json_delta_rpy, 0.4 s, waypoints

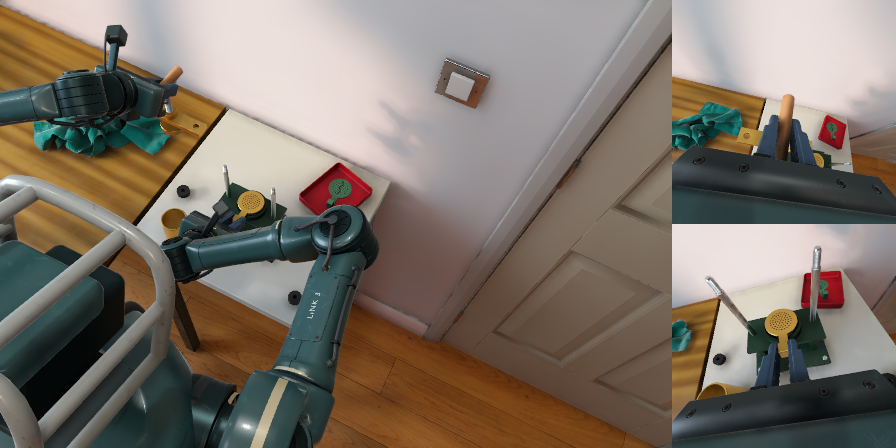R 467 12 125, 79 -12 -60, -15 -99 0, 13. L 552 162 362, 77 -11 -63, -14 -99 1, 17. Base. Camera -45 -272 1138, 49 8 -87, 30 -95 9

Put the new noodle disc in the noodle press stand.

{"right": {"position": {"x": -0.9, "y": 0.7, "z": -14.3}, "rotation": {"roll": 0.0, "pitch": -0.1, "yaw": 0.0}, "grip": 0.00}, "left": {"position": {"x": -0.6, "y": -0.1, "z": 1.0}, "rotation": {"roll": 0.0, "pitch": -0.1, "yaw": 0.0}, "grip": 0.01}, "base": {"forward": -0.1, "left": -0.2, "turn_left": 0.0}}
